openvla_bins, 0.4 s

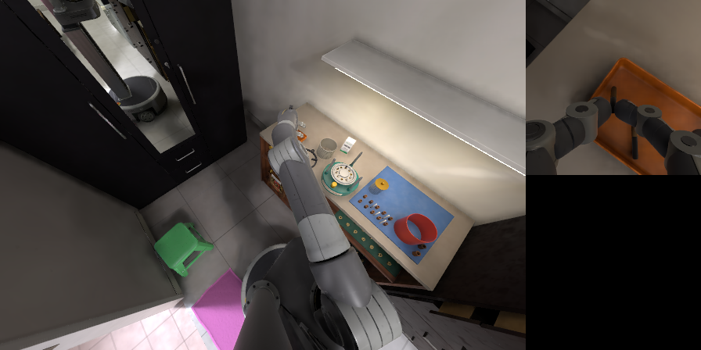R 162 -296 1127, 15 -10 98, 97 23 -13, 2, tips 0 -14 176, 30 94 177, 0 11 178, -30 93 177. Base. Camera 906, 0 -48 -88

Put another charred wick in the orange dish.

128 127 126 128 128 128 17 128 122 129 128 128 128 128 137 130 128 128 128 128 128 128
